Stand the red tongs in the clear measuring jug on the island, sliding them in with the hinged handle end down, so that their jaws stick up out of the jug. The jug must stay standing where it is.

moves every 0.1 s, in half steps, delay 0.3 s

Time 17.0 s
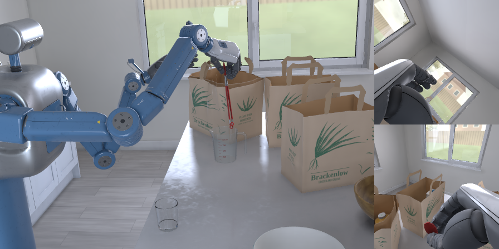C519 R532602721502581559599489512001t522554675i529576678m506576677r483572673l461575655e436625617 L491600774585486449455531416136t521515675i530352677m506351678r482350673l460353646e376719789

R490514511522506506500
R493512504516504504500
R494510501514502504500
R496506500
R497500499503500501500t501525490m501487493
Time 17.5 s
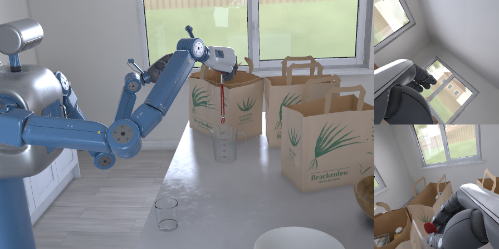C519 R530604730502562578600493503001t522554675i529576678m506576677r483572673l461575655e435636616 L491600774585486449455531416136t521515675i530352677m506351678r482350673l460353646e376719790

R496496498
hold
hold
R498496497
R499500498
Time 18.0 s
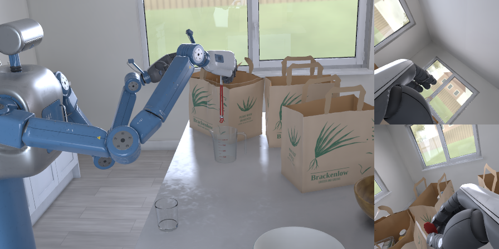C519 R530605731502557582600494502001t522554675i529576678m507576677r483572673l461575655e434640616 L491600774585486449455531416136t521515675i530352677m506351678r482350673l460353646e376719790

R500510500
R500520504496500500500
R502530511490500499500
R500538523486500499500e505482513
R500548532481500500500e506468506
